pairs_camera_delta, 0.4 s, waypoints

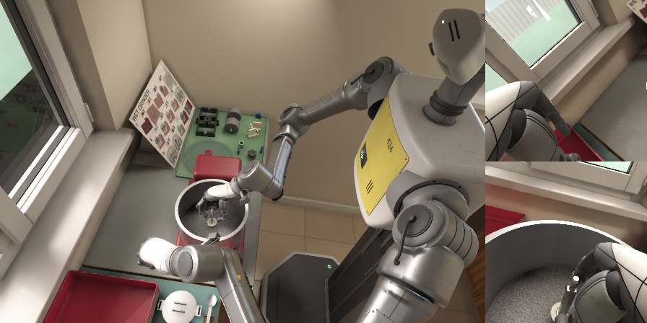R -103 192 1070, -18 86 48, -95 -29 15, 18, tips 16 27 122, 18 75 124, 7 48 69, -11 46 61. L -225 264 845, -24 57 79, 86 50 -10, 14, tips 15 -29 134, 16 -72 136, 7 -47 80, -11 -43 71. Base. Camera 1101, 8 -65 -76

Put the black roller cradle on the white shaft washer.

R: position x=+5 y=-32 z=-38 rotation rx=+0.1 ry=+0.1 rz=-0.1 grip=+4 thumb thumb_x=-1 thumb_y=-3 thumb_z=+0 index index_x=-1 index_y=+3 index_z=+0 middle middle_x=+0 middle_y=+0 middle_z=+11 ring ring_x=+0 ring_y=-2 ring_z=+9 | L: position x=+0 y=+0 z=+0 rotation rx=-0.1 ry=+0.0 rz=+0.0 grip=-1 thumb thumb_x=+0 thumb_y=+0 thumb_z=+0 index index_x=+0 index_y=+1 index_z=+0 middle middle_x=+0 middle_y=+0 middle_z=+0 ring ring_x=+0 ring_y=+0 ring_z=+0 | base forward=+0 left=+0 turn_left=+0.0
